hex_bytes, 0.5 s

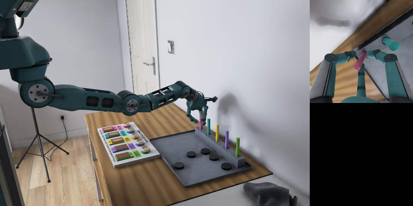R 205 529 1238, 24 95 22, -70 32 -64, 34, tips 0 -25 152, 22 12 152, -22 13 152. Base. Camera 618, -2 32 95, 100 6 0

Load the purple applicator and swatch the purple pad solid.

7FF7FB7DE800800800C56800800800800800800800800800800800800
